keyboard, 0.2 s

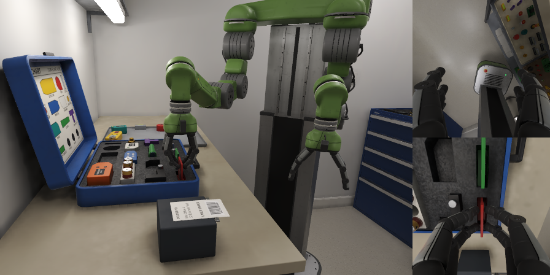R -68 286 778, 0 100 0, 97 0 25, 7, tips 18 -10 147, 18 13 147, -18 12 146, -18 -11 147. L 338 320 769, 0 100 0, -93 0 37, 126, tips 18 74 147, 18 -74 147, -18 -74 147, -18 74 147. Base. Camera 1225, 1 26 97, 100 -3 0

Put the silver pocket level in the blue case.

R> a2 r15 w1 z20 thumb 0 -7 0 index 0 4 0 middle 0 6 0 ring 0 -6 0
